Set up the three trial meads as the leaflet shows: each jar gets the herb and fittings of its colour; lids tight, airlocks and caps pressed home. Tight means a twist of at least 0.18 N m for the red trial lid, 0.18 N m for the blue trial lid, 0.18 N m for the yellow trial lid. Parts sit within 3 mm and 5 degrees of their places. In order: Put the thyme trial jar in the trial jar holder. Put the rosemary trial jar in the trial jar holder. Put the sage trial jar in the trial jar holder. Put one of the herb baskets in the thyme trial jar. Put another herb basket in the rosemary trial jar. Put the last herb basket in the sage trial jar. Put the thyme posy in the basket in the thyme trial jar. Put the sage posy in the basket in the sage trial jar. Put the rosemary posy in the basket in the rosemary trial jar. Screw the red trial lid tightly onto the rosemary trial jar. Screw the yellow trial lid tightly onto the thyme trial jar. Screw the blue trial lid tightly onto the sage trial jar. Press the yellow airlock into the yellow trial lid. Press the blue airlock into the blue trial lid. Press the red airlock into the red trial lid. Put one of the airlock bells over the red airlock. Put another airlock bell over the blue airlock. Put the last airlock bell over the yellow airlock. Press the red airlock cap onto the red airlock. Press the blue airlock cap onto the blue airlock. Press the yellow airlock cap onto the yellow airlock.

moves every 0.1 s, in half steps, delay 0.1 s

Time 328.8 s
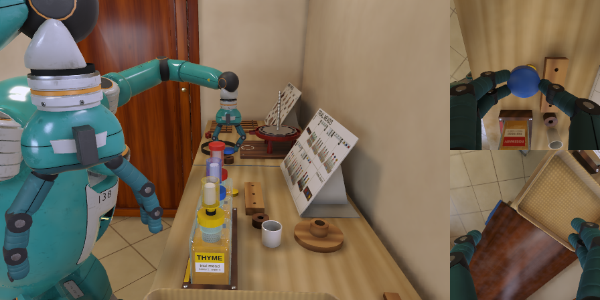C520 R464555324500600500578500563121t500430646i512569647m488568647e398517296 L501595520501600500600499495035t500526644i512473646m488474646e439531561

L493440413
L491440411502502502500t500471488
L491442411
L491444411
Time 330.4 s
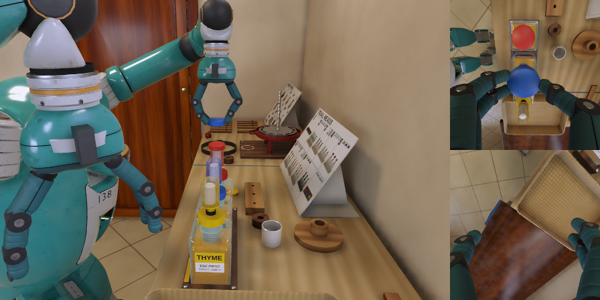C520 R464555324500600500578500563121t500430646i512569647m488568647e397517296 L494549440500600500600500494036t500526644i512473646m488474646e474510508

L495568454
L498578481
L501562496
L500534500
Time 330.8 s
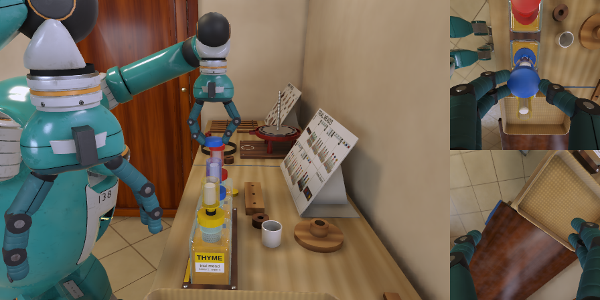C520 R464555324500600500578500563121t500430646i512569647m488568647e397517296 L493561428500600500600500494036t500526644i512473646m488474646e478516500

hold
hold
hold
hold
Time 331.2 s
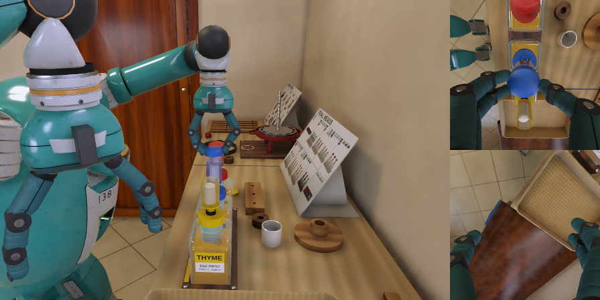C520 R464555324500600500578500563121t500430646i512569647m488568647e397517296 L493564428500600500600500494036t500526644i512473646m488474646e478516500

L500502500
L502506500
L502508500
L500510500
L500512500
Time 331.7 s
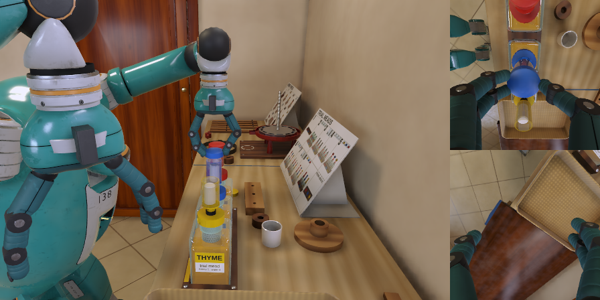C520 R464555324500600500578500563121t500430646i512569647m488568647e397517296 L493566428500600500600500494036t500526644i512473646m488474646e479517500

L500512500
L500510500
L500510500
L500510500
